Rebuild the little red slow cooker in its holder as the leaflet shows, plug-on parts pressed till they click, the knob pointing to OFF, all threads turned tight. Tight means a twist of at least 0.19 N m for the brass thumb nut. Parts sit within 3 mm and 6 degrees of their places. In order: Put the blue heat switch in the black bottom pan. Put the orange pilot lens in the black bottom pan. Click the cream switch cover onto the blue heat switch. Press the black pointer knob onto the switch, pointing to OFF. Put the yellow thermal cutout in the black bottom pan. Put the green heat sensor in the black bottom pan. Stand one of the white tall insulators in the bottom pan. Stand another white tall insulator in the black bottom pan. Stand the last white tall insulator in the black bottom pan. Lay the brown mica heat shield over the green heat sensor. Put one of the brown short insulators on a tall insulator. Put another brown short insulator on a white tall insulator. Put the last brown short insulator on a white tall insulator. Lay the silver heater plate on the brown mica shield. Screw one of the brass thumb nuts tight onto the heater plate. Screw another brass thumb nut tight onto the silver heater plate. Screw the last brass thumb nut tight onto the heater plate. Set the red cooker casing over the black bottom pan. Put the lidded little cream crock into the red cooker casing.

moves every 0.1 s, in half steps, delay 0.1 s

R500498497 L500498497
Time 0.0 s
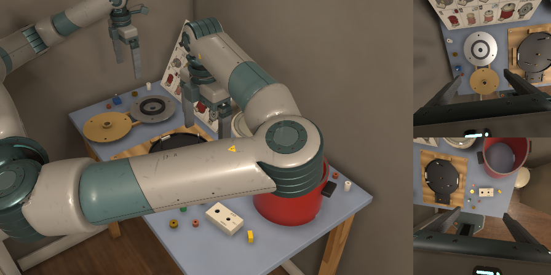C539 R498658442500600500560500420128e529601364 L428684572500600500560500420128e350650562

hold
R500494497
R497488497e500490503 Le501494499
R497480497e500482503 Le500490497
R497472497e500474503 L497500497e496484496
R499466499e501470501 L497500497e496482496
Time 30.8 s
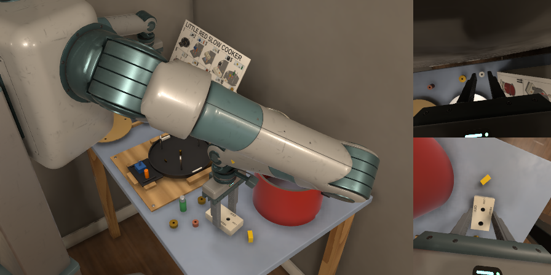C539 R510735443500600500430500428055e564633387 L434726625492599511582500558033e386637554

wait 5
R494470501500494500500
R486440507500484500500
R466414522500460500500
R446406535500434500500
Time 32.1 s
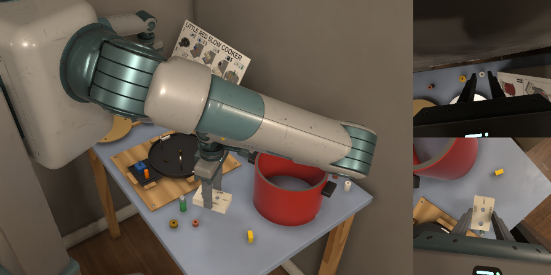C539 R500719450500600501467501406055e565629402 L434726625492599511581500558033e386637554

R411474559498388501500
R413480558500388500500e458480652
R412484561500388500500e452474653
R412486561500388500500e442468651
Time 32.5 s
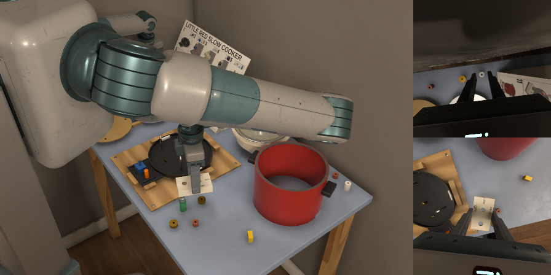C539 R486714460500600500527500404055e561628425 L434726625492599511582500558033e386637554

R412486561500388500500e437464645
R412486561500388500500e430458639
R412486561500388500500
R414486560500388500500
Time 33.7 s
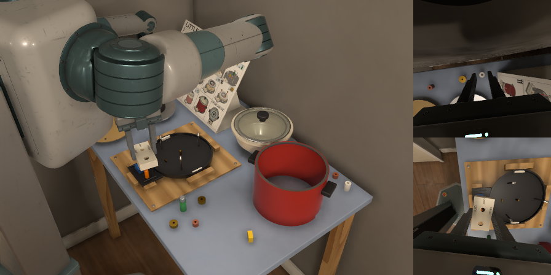C539 R447713488501600499589500545055e523610481 L434726625492599511582500558033e386637554

R491556505
R497532499
hold
hold
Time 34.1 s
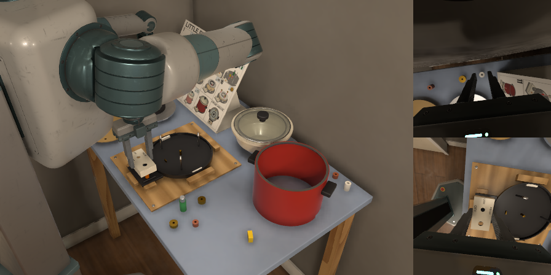C539 R444722491500600500582500557055e518615482 L434726625492599511582500558033e386637554

hold
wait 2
R501498497500498500500
R503498496
hold
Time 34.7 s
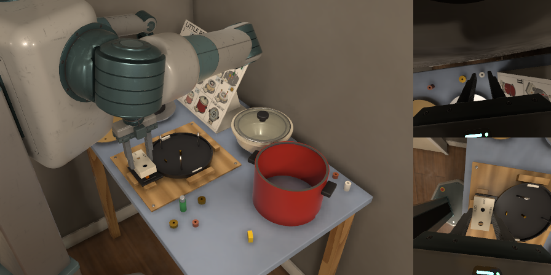C539 R444723491500600500582500557055e518616482 L434726625492599511582500558033e386637554

hold
hold
R501502497
R501506497
R501510497
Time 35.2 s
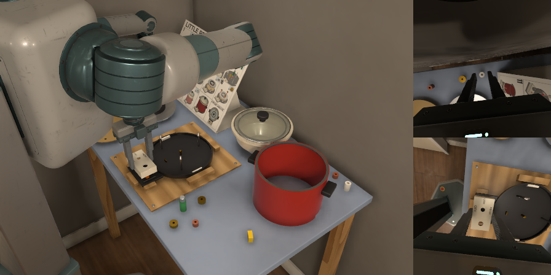C539 R444723491500600500581500558055e518616482 L434726625492599511582500558033e386637554

R501512497
R501512497
R501512497
R501514497
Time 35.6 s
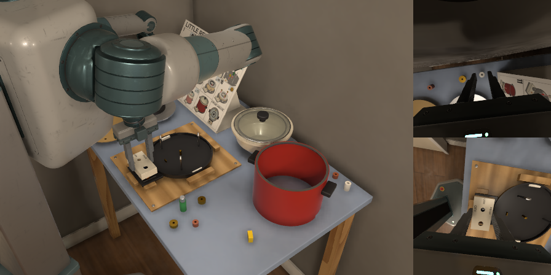C539 R444725491500600500581500558055e518617481 L434726625492599511582500558033e386637554

R501514497
R501514497
R501512497
R499512498
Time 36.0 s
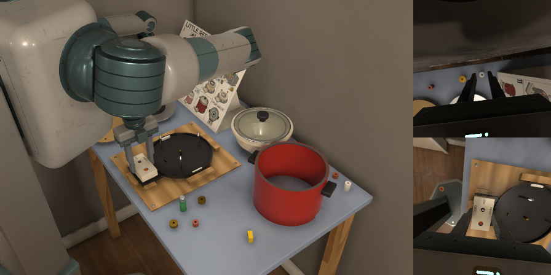C539 R444727491500600500581500558055e518619481 L434726625492599511582500558033e386637554

R499512498
R501514497
R500514496
R500514496
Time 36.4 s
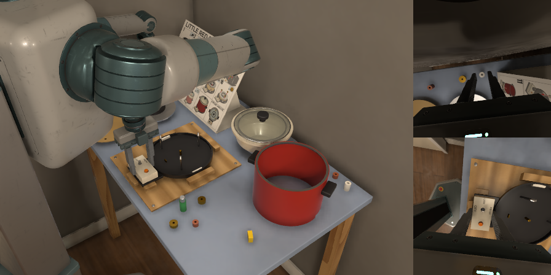C539 R444729491500600500582500558055e517620481 L434726625492599511582500558033e386637554

R500518496
R500522496
R500526496
R500526496
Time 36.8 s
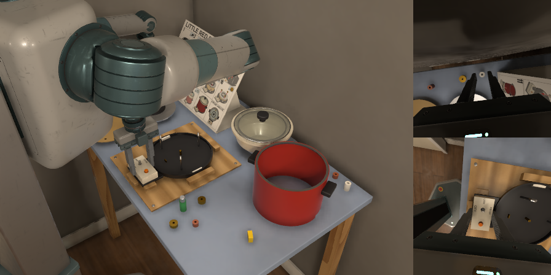C539 R444730491500600500582500558055e517621480 L434726625492599511582500558033e386637554

R501498497
hold
hold
hold
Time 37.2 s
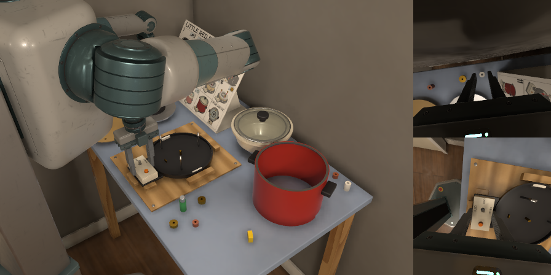C539 R444730491500600500582500558055e517621480 L434726625492599511582500558033e386637554

R501498497500500500500
hold
R500498496500500500511
hold
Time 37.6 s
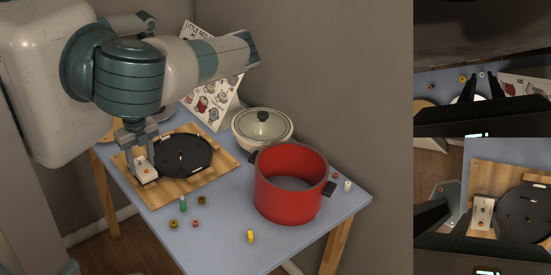C539 R444730491500600500582500558055e517621480 L434726625492599511582500558033e386637554

L500498496
hold
R501482497
R501452497
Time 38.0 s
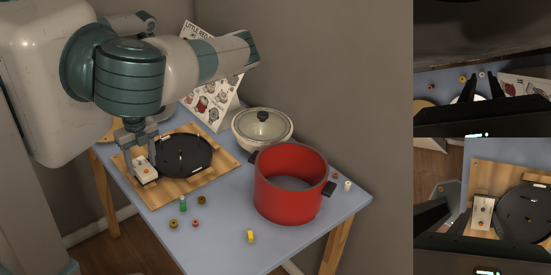C539 R444730491500600500582500558066e517620480 L434726625492599511582500558033e386637554

R511420499500504500500
R529398499500510500500
R558400499500518500500
R592418500500528500500
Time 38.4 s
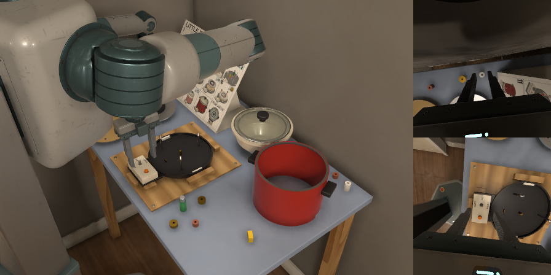C539 R446720491500600500583500556066e520614481 L434726625492599511582500558033e386637554

R623442502500538500478
R640460502500542500500
R648468503500544500500
R650472504500546500500
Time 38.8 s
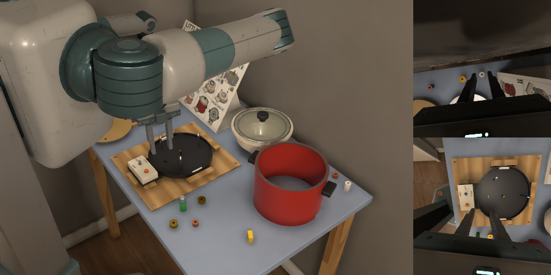C539 R465709492500600501592500539044e536604473 L434726625492599511582500558033e386637554

R649472505500546500500
R649472505500546500500
R650472504500546500500
R650474504500546500500
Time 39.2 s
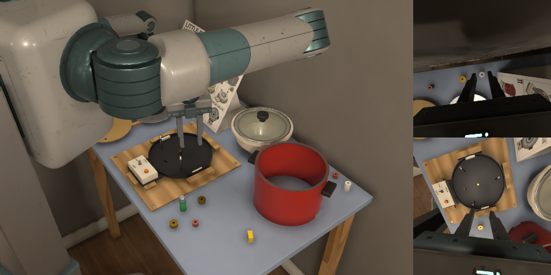C539 R488704493500600501599500515044e552598458 L434726625492599511582500558033e386637554

R650474504500546500500e561464408
R650472504499546498500e554464412
R650474504499546498500e547468415
R650474504499546498500e541472418
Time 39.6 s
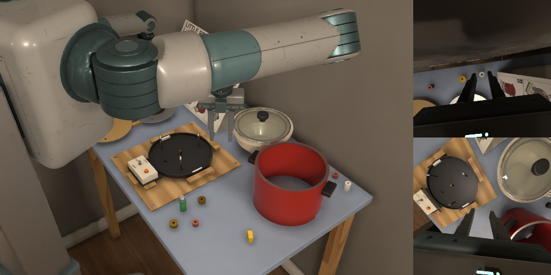C539 R511701494500600500599500490044e563592443 L434726625492599511582500558033e386637554

R650478504500546500500e535476424
R650480504502546499500
R650482504502546499500
R650486504501546497500
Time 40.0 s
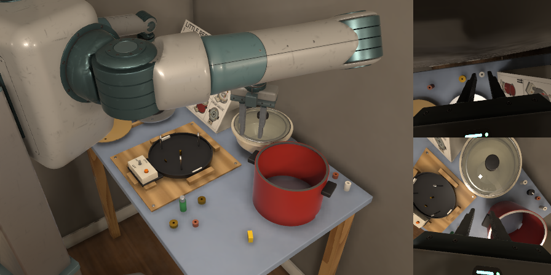C539 R532698495500600500595501469044e569588430 L434726625492599511582500558033e386637554

R651488506499546498500
R651492506499546498500
R649508505500544500500
R639532503502542499500
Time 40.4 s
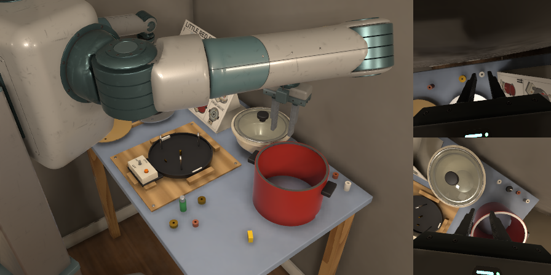C539 R559696496500600500583500444044e572587422 L434726625492599511582500558033e386637554

R625562503502538499500
R609590503501534497500e484566531
R593612502501530497500e477582543
R584622502501526497500e469592549
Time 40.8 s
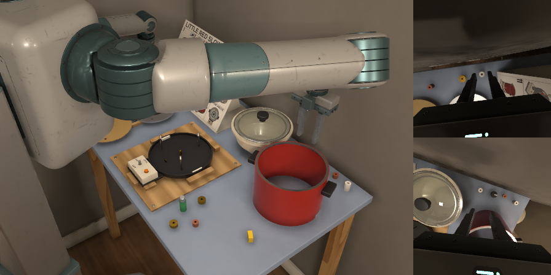C539 R576704497499600500571501429044e571594422 L434726625492599511582500558033e386637554

R575618502501524497500
R564602501501520497500
R546576501501514497500
R525546501
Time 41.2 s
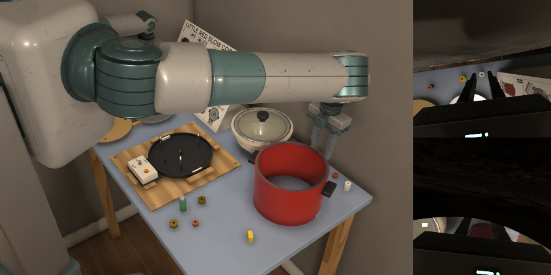C539 R590723497499600500559500420044e567607429 L434726625492599511582500558033e386637554

hold
hold
hold
hold
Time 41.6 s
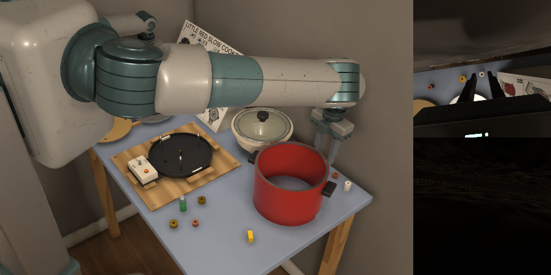C539 R593728497500600500558500418044e564612431 L434726625492599511582500558033e386637554

hold
hold
hold
R495496498
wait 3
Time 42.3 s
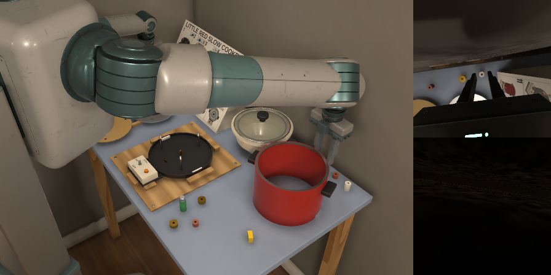C539 R592728497500600500558500418044e564612431 L434726625492599511582500558033e386637554

R497498499
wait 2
R501518497
R504538494
R505552493
R504552495
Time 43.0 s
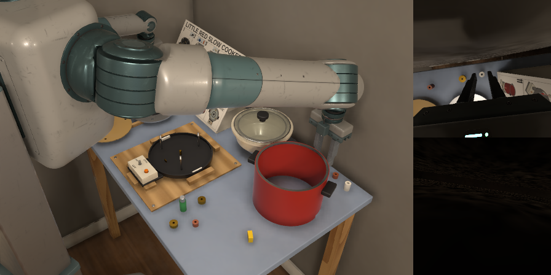C539 R592730497500600500558500418044e563614432 L434726625492599511582500558033e386637554

R503538496
R499522498
hold
hold
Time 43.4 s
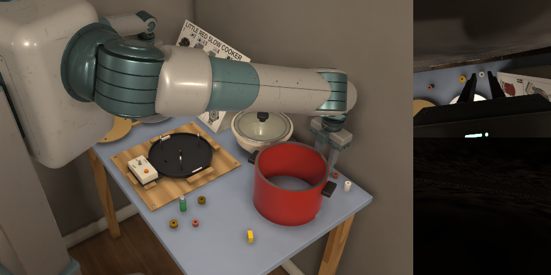C539 R593737497500600500558500418044e560620435 L434726625492599511582500558033e386637554

hold
R498496496500502500460
R498496496500502500460
R497496499500500500471
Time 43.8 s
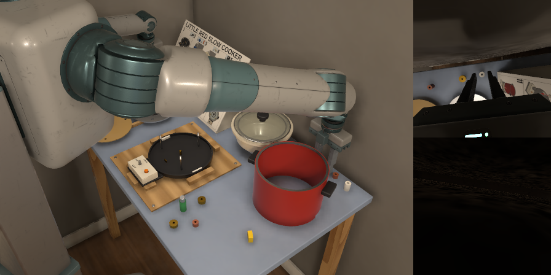C539 R593738497500600500558500418028e560621435 L434726625492599511582500558033e386637554

R497496499
hold
hold
R494464496500502500500
R489430497
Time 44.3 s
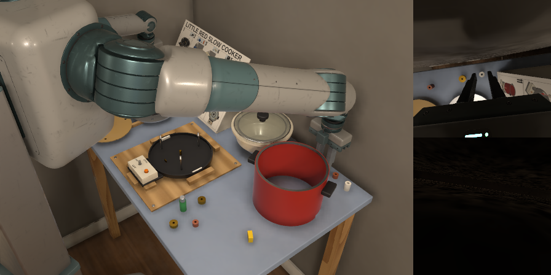C539 R593737497500600500558500418028e560621435 L434726625492599511582500558033e386637554

R478392496500508500500
R460372496500512500500
R442362496500518500500e540392464
R428360496500522500500
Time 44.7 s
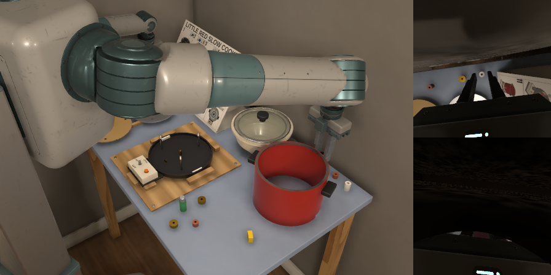C539 R590722497501600500554500416028e566610429 L434726625492599511582500558033e386637554

R416364494499526503500
R404376493499530503500
R386402493499536503500
R368432496499540503500
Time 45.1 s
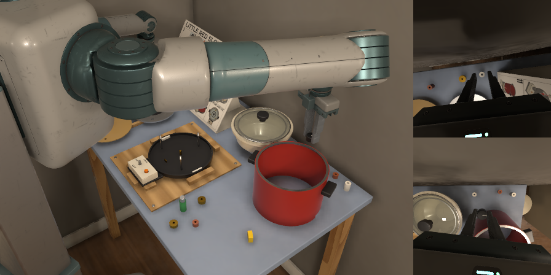C539 R577702497501600501542501409028e571593422 L434726625492599511581500558033e386637554

R353466494498546501500
R344490494498548501500e490484537
R342504493498550501500
R342510493501550502500
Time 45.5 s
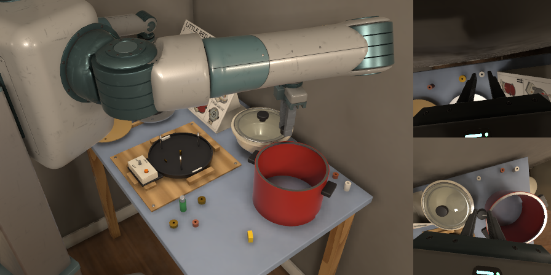C539 R555697496501600500519500402028e571587423 L434726625492599511582500558033e386637554

R342512493501550502500
R342516493501550502500
R342516493501550502500
R343518495501550502500
